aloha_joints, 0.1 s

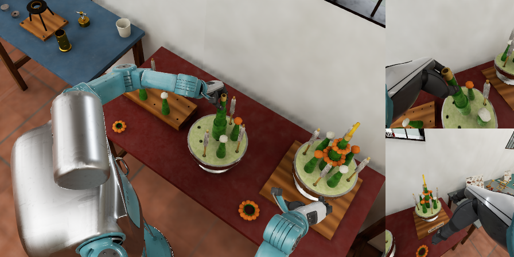R joints 75 50 -44 98 -114 76 -113, 573 -236 552, 17 55 -82, 96 -29 0, 96, tips 15 -12 123, 21 106 124, 4 106 125. L joints 49 41 -40 115 27 -96 92, 537 234 394, 27 -30 -91, -75 -67 0, 3, tips 20 -34 124, 21 -64 127, 5 -40 64. Torso joints 439. Camera 165 -466 1533, 18 48 -86, 94 -33 1
[0.861, 0.707, -0.705, 1.999, 0.465, -1.672, 1.606, 0.03, 0.020, -0.034, 0.124, 0.021, -0.064, 0.127, 0.005, -0.040, 0.064, 1.303, 0.874, -0.765, 1.717, -1.990, 1.330, -1.967, 1.00, 0.015, -0.012, 0.123, 0.021, 0.106, 0.124, 0.004, 0.106, 0.125, 0.439]

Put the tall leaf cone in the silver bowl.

[0.855, 0.705, -0.713, 1.994, 0.453, -1.668, 1.605, 0.00, 0.021, -0.047, 0.120, 0.021, -0.053, 0.123, 0.005, -0.040, 0.064, 1.303, 0.874, -0.765, 1.717, -1.990, 1.330, -1.967, 1.00, 0.015, -0.012, 0.123, 0.021, 0.106, 0.124, 0.004, 0.106, 0.125, 0.439]
